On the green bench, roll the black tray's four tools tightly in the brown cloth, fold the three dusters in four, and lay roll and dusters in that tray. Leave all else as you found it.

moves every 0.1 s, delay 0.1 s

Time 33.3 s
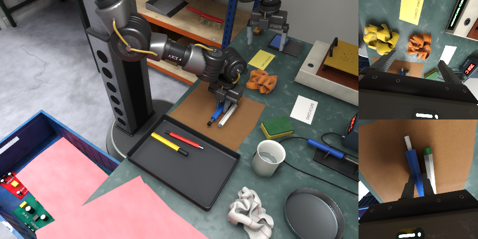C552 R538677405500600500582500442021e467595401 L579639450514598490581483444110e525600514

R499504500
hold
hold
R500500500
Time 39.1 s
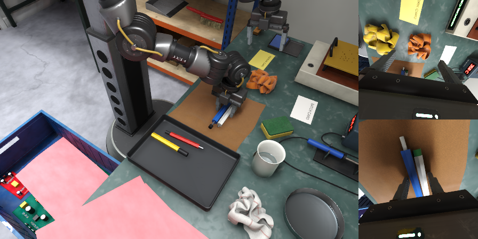C552 R541677402500600500582500443050e470594399 L579639450514598490581483444110e525600514

R499483499
R499482499500502500496
R497486497500509500500
R493491495500515500493
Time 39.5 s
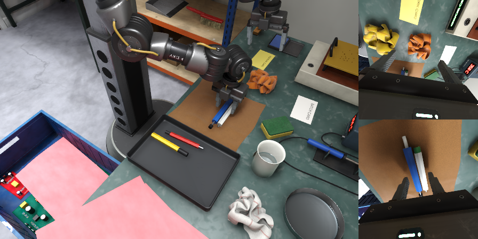C552 R540670401500600500580500441047e466595401 L579639450514598490581483444110e525600514

R489493490500519500496
R484494487500520500495
R482494484500519500500
R479495481500519500496
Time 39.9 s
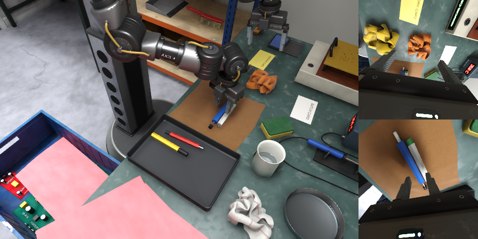C552 R536667398500600500564500423038e461597403 L579639450514598490581483444110e525600514

R478496480500520500500
R478497480500520500496
R479498482500519500500
R479499483500519501500
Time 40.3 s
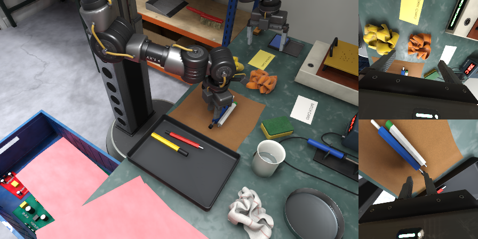C552 R527665390500600500539500408030e452600405 L579639450514598490581483444110e525600514

R480500483500519501500
R480501483499520500500
R478503483499520500500
R477503483500519500500
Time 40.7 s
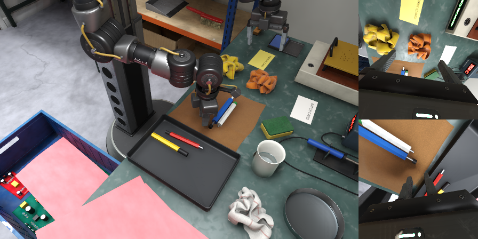C552 R517665382500600500507500400030e443601406 L579639450514598490581483444110e525600514

R478504483500519500500
R479505484500519500500
R481506485500519500500
R484506488500519500500
